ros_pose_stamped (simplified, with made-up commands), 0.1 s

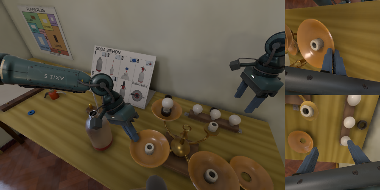R 490 -331 215, 1 0 -100, 100 -2 1, 70. L 356 57 143, -24 -46 -85, 46 72 -52, 4. Base. Camera 114 8 529, 77 7 -63, 9 -100 0
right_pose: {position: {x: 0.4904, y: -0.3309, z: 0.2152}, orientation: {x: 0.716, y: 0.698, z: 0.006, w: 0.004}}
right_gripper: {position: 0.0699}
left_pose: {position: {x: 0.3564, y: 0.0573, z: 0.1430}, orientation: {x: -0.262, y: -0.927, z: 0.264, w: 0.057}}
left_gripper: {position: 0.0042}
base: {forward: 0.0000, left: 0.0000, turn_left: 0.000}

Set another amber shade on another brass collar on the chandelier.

left_pose: {position: {x: 0.3564, y: 0.0572, z: 0.1420}, orientation: {x: -0.262, y: -0.927, z: 0.263, w: 0.058}}
left_gripper: {position: 0.0242}
